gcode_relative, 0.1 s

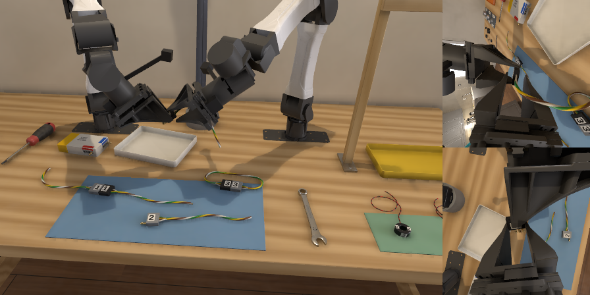R 276 -43 158, -14 53 -84, 93 36 8, 31. L 272 -24 161, 17 -81 -56, -13 55 -83, 32. Camera 979 134 502, -85 -6 -52, -7 100 1

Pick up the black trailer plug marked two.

T1 G91 G1 X0.0 Y0.0 Z0.0 A0.0 B0.0 C0.0 S21.1
